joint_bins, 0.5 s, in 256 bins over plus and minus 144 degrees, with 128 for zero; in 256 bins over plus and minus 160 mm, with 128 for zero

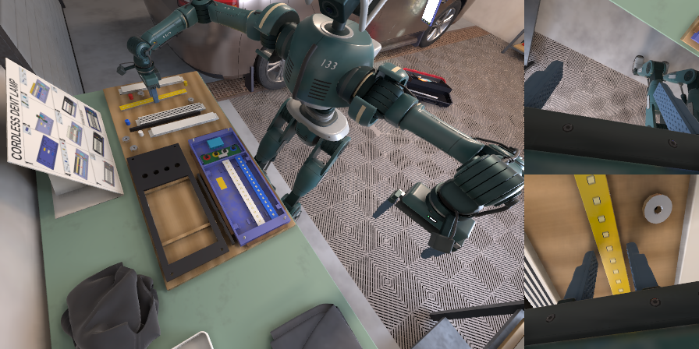R joints 77 77 -89 85 -92 78 18, 427 -507 858, -1 0 -100, -18 -98 0, 36. L joints 134 85 -108 100 99 -115 16, 352 479 1101, 0 0 -100, 0 -100 0, 110. Torso joints 375. Base. Camera 748 365 1564, -47 -34 -82, -71 69 12

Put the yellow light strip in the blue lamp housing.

128 128 128 128 128 127 128 0 128 128 128 128 128 128 128 255 128 128 128 128
